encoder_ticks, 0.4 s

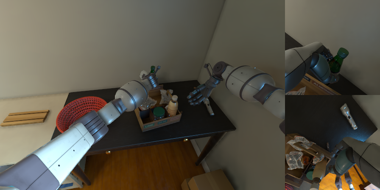R joints 82 33 -78 50 102 -86 78, 803 -219 936, -39 80 -46, 19 -42 -89, 36, tips 21 30 153, 30 86 155, 6 86 155. L joints 63 10 -49 56 -11 -53 131, 1020 63 940, 70 -39 -60, -48 -88 1, 54, tips 21 -15 153, 31 -89 154, 6 -90 154. Torso joints 547. Base. Head 8 42. Camera 141 12 1533, 74 10 -67, 14 -99 0
2983,2425,1161,2617,3206,1072,2933,36,21,30,153,30,86,155,6,86,155,2767,2159,1486,2686,1924,1446,3535,54,21,-15,153,31,-89,154,6,-90,154,547,0,0,2048,2139,2525

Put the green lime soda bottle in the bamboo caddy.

2982,2424,1161,2615,3207,1072,2932,35,21,30,153,30,86,155,6,86,155,2798,2184,1499,2771,1984,1365,3478,39,24,-41,149,30,-73,150,6,-80,151,547,0,0,2048,2139,2525
